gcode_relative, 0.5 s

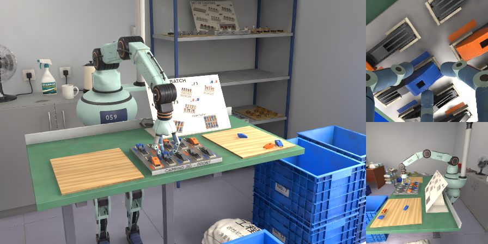R 638 70 47, -11 0 -99, -45 89 5, 41, tips 0 -29 146, 25 15 147, -25 15 146. Base. Camera 1967 -436 603, -87 39 -29, 41 91 -1

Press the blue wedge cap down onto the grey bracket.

G91 G1 X18.5 Y-0.2 Z16.2 A-0.2 B-4.3 C2.0 S41.3
